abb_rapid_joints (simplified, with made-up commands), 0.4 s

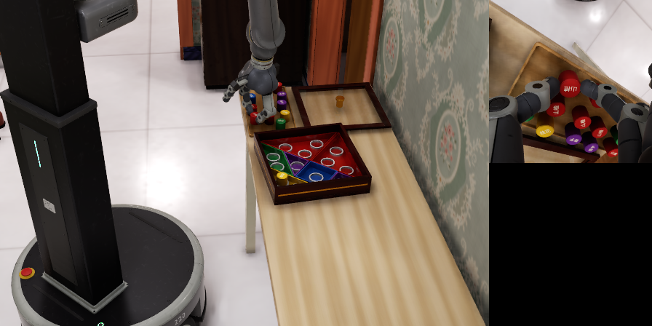R joints 57 66 14 109 -31 14 -102, 398 -273 729, 4 14 -99, 26 95 15, 24, tips 0 -25 175, 30 102 174, 0 22 177, -30 101 173. Torso joints 871. Base. Camera -956 -1279 1814, 63 49 -60, 61 -79 0
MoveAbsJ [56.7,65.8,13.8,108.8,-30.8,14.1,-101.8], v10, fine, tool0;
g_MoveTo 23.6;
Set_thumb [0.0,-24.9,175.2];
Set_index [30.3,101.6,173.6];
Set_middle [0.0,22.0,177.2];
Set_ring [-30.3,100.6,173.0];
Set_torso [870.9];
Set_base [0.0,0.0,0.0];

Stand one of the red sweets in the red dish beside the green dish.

MoveAbsJ [65.9,60.8,19.1,107.7,-37.8,26.4,-120.6], v200, fine, tool0;
g_MoveTo 9.0;
Set_thumb [0.0,-16.2,172.3];
Set_index [30.3,98.6,175.2];
Set_middle [0.0,9.5,173.2];
Set_ring [-30.3,95.3,175.8];
